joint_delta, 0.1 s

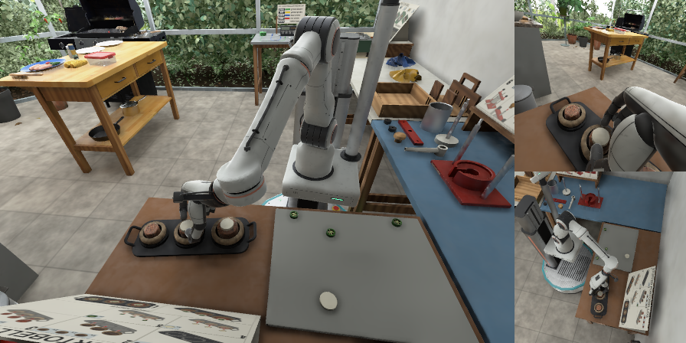R joints 15 17 105 -71 83 130, 535 -321 44, 28 -33 -90, -75 -66 1, 23, tips 24 35 155, 24 96 156, 9 63 93, -14 60 81, -32 58 75. Torso joints 340. Camera 890 -6 580, -75 -22 -63, -25 97 -3

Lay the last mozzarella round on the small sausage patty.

R500496497500506492503t499498500i499504500m500499509r500498506l501498505
